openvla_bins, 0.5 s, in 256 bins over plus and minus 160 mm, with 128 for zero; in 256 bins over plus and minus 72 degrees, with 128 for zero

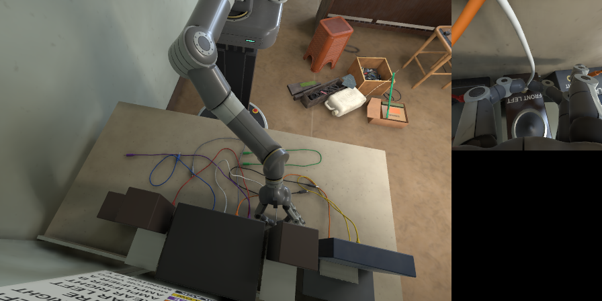R 189 281 785, 11 94 33, 98 -5 -20, 3, tips 0 -15 158, 30 98 176, 0 11 159, -30 103 173. Base. Camera 863, 0 -43 -90

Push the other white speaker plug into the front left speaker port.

126 136 123 128 128 128 0 128 128 128 128 128 128 128 128 128 128 128 128 128 128 128
